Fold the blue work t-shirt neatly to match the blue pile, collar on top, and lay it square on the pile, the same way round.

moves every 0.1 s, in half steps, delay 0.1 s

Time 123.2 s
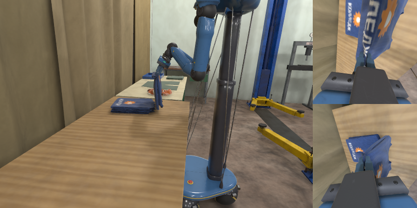C517 R505559686452588501588548498008e603545671 L504559631452588502588548498010e572546572

R458522499 L458522499
R456524500 L454524501499500498500
R457528502499502498500 L456528500
R457530502 L459532501
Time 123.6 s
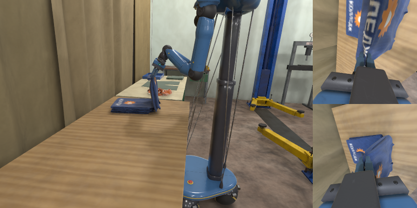C517 R496564686453588501588547498008e596546672 L495564631453588501588547498010e569545575

R459534501499500498500 L459534501499500498500
R459538501 L459538501
R458542499 L459542501
R458542499 L458542499
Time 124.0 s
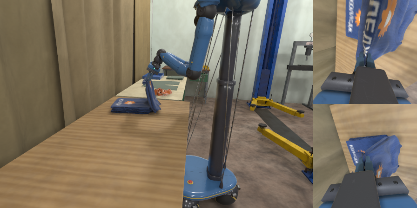C517 R486573687454589501589546498008e589546674 L485572631454589501589546498010e566545577

R459540501 L458542499
R459540501 L459540501
R463538501 L463536501
R468532501 L467532499
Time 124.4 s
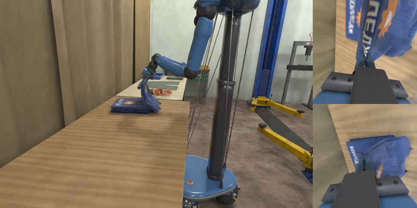C517 R477582687454589501589546498008e582545675 L476582632454589501589546498010e562544579

R474526501499500498500 L471526500
R478522499 L478522499
R482516499 L485518500
R487510501 L489512500
